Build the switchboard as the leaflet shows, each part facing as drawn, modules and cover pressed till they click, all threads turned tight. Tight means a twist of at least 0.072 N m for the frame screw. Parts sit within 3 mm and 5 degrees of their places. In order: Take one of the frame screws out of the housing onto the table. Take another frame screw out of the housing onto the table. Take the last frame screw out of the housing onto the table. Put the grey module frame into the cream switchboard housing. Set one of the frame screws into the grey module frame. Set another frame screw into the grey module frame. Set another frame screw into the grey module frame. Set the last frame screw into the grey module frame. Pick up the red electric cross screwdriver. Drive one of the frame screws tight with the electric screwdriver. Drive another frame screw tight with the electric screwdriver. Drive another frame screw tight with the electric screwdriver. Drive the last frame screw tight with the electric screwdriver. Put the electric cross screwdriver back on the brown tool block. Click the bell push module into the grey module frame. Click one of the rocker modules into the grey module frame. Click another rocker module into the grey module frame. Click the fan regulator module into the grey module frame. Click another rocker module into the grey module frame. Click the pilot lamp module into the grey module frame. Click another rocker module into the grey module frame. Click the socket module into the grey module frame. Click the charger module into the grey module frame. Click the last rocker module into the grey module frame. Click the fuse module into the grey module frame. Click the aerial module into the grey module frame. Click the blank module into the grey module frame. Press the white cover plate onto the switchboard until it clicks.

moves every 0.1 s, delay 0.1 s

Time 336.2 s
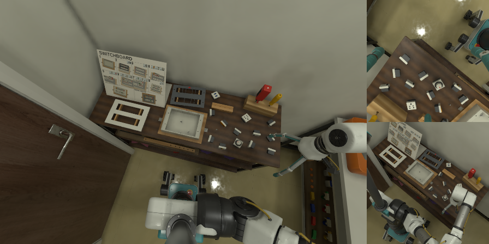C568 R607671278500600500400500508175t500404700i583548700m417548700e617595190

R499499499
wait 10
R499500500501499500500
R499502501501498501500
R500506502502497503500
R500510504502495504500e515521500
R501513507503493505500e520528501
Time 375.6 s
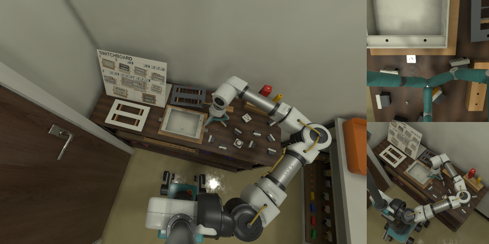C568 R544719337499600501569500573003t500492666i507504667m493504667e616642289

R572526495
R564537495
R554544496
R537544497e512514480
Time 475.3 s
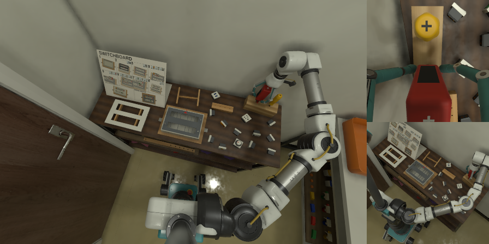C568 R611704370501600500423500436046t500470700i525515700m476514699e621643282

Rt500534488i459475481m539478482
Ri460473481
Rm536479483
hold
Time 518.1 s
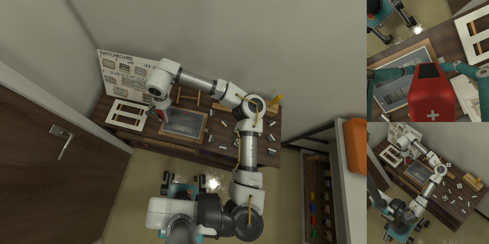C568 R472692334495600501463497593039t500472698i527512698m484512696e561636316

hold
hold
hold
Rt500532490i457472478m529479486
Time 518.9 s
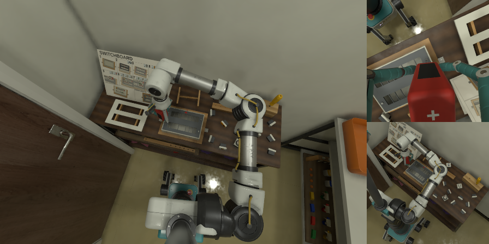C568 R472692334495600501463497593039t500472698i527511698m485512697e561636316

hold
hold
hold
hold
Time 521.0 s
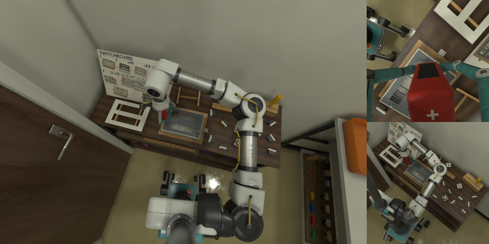C568 R472692334496600502511498599039t500472698i527511698m485512697e560635316

hold
hold
hold
R499498499500514500500
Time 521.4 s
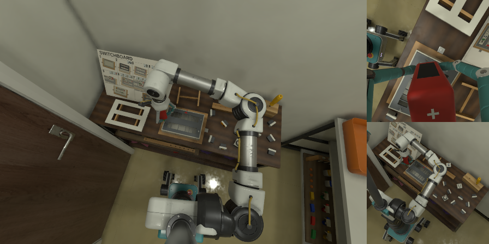C568 R472692334497600503528498596039t500472698i528511698m485512697e560634316

R499498498500526500500i456472477m527478486
R499498498500525500500
R499498499501515500500
R499498499
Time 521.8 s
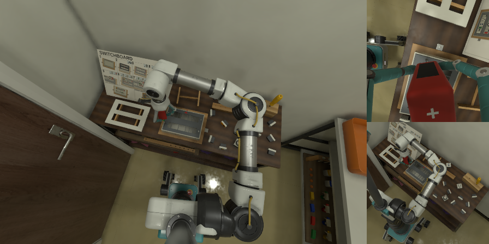C568 R472692334498600503548499588039t500472698i529510698m486512697e560633316

Ri456474478m525477487
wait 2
R499493499i455474477
R500488499
R505485498500497501500
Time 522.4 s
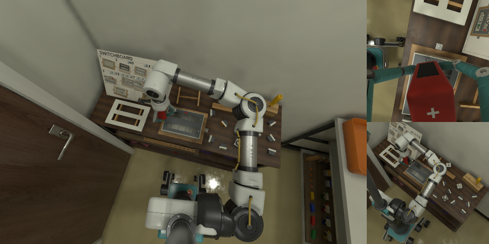C568 R472692334498600503550498586039t500471698i529510698m486512697e560633316

R512482496500493501500
R523480492501488501500t500534488i455481481m531479483
R534489490500483500500i458479482m533481482
R547495488500478500500i460477482m534481482
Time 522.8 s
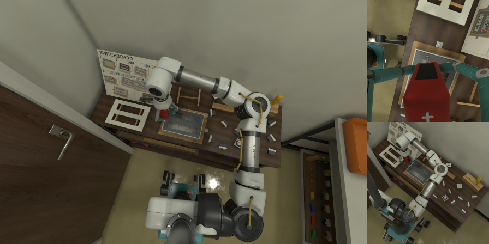C568 R476687333497600503544498590039t500471698i526512698m483510697e564631315

R559497486499475500500t500532489i461474482m536480482e557508485
R568497483500472500500e567510478
R572498482500471500500e568512473
R571499482500470500500i460473482m535480482e566515469
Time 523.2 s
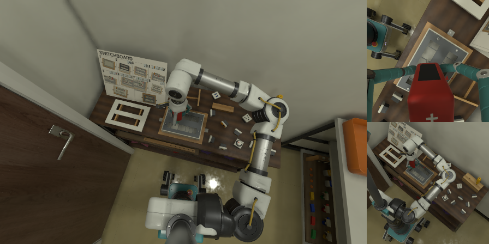C568 R494686329496600502518498598039t500473697i526513698m484512697e582633310

R566501483500471500500e559517468
R552504486500475500500e546516472
R536507490500480500500t500531490i458473481m533480483e533513478
R518506494499488499500
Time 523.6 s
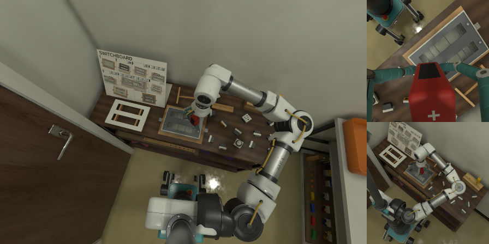C568 R516687324494600502484497599039t500473697i527512699m485513697e602639300

R507502497499494499500
hold
hold
hold
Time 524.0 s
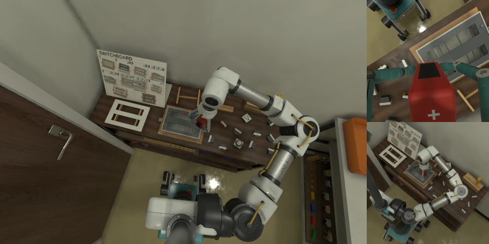C568 R521689322494600500474498596039t500473697i527512699m485513697e606640297

R498499499501500499500
R498499499501500498500
R498500498i458473480
hold
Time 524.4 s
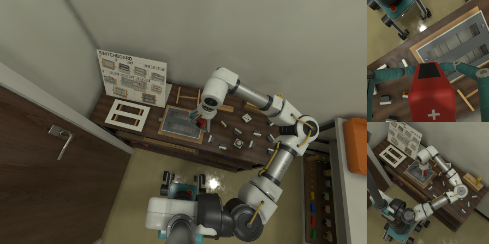C568 R521689322495600501473498596039t500473697i528512699m485513697e606640297

R499500499
R499501499
R499502499
hold
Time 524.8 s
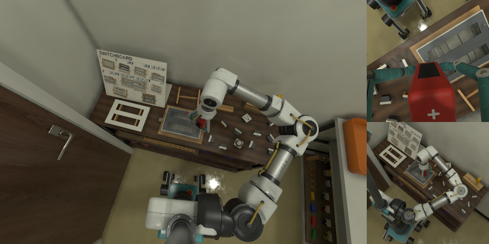C568 R521690322496600501473498596039t500473697i528512699m486513697e606640297

hold
R499499499
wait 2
R499501499i458472480m532480484
R499504499
hold
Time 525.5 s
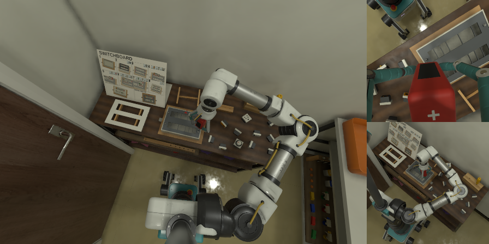C568 R521690322496600501474498596039t500473697i528512699m486513697e606641298

hold
Ri457474480m530480485
hold
Ri456475480m528479486
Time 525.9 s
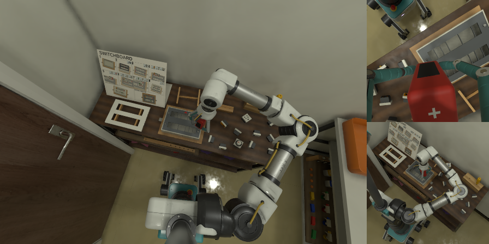C568 R521691323496600501473498596039t500472697i530510698m488513696e606641298

hold
hold
Ri455474480
hold
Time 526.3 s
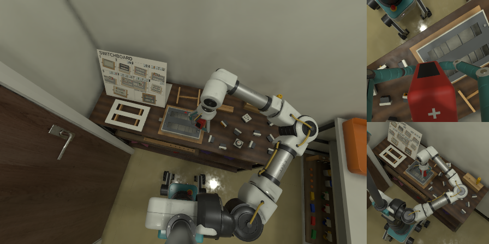C568 R521691323496600501473498596039t500472697i529510698m487513696e606641298

R499501499
R499498499
R499496499
Ri455475479m528478486
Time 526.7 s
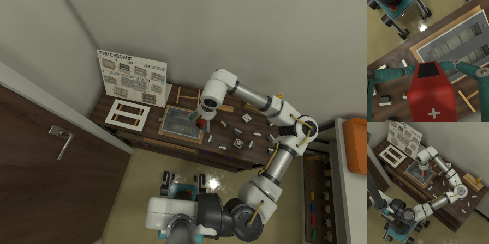C568 R521691322496600501473498596039t500472697i529510699m487513696e606641298

hold
hold
R499498499
R499499500
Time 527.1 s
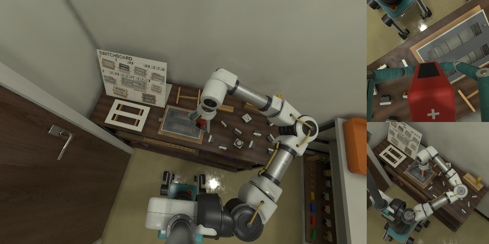C568 R521690322496600501474498596039t500472697i528511699m486513697e606641297

hold
hold
R499499499
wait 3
R499501499i457473479m530479485
R499504499
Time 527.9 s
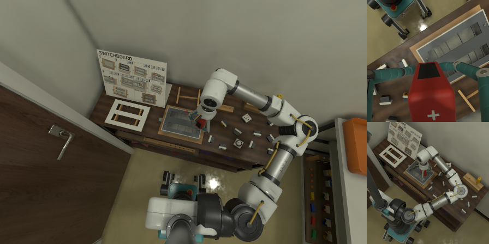C568 R521691322496600501473498596039t500472697i528511699m486513697e606641297

hold
hold
hold
hold
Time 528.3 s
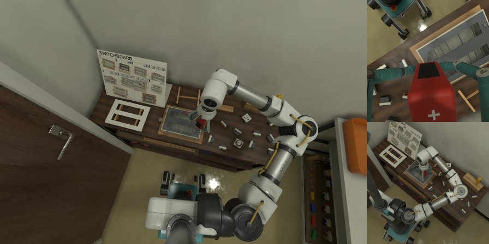C568 R521691323496600501473498596039t500472697i528511698m486513697e606641298

R499503499500500500500
hold
hold
hold
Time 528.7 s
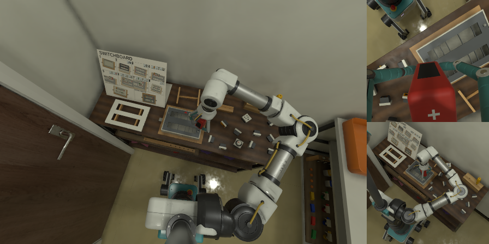C568 R521691323495600501473498596039t500472697i528511698m486513697e606641298

hold
hold
hold
hold
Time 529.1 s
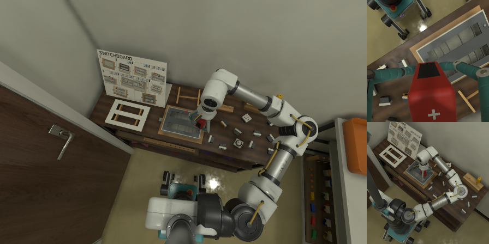C568 R521691323495600501473498596039t500472697i528511698m486513697e606642298

hold
hold
hold
hold
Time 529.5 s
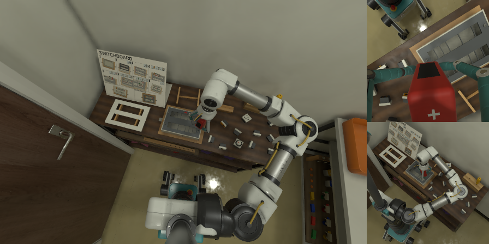C568 R521691323495600501473498596039t500472697i528511698m486513697e606642298

R499503500
hold
Ri456473478m528478485
hold
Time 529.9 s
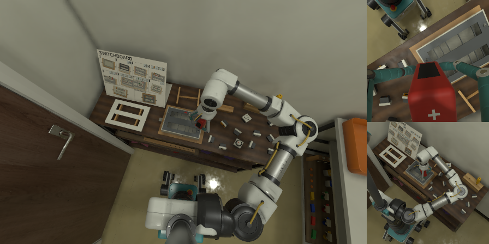C568 R521691323495600501473498596039t500472697i528511698m486513697e606642298

hold
hold
hold
hold
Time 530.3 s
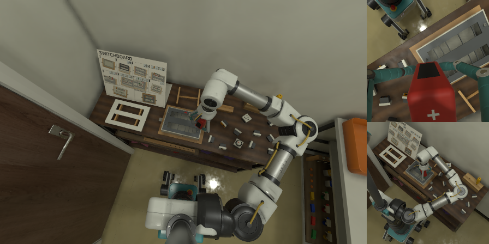C568 R521691323495600501473498596039t500472697i528511698m486512697e606642298

hold
hold
hold
hold
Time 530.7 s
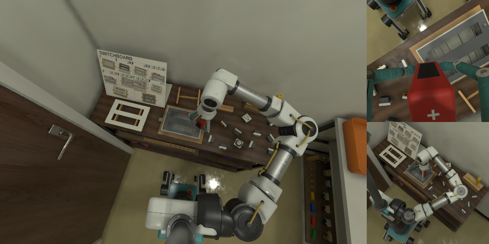C568 R521691323495600501473498596039t500472697i528511698m486512697e606642298

hold
hold
R499503499
hold
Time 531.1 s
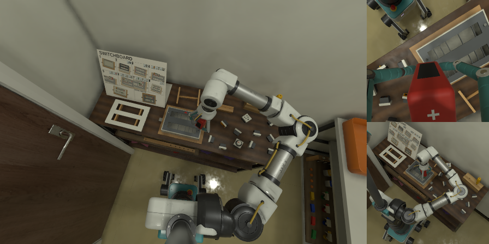C568 R521691323495600501473498596039t500472697i528511698m486512697e606642298

hold
hold
hold
hold
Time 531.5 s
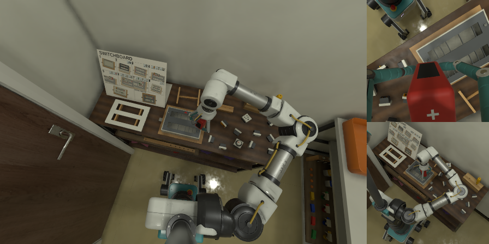C568 R521692323495600501473498596039t500472697i528511698m486512696e606642298

hold
hold
hold
hold
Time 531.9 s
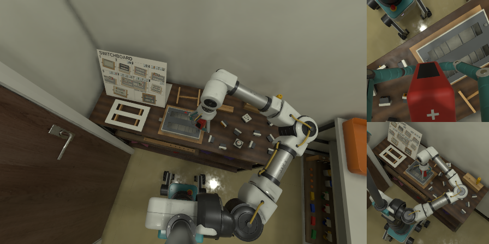C568 R521692323495600501473498596039t500472697i528511698m486512697e606642298

hold
hold
hold
Rm528479486
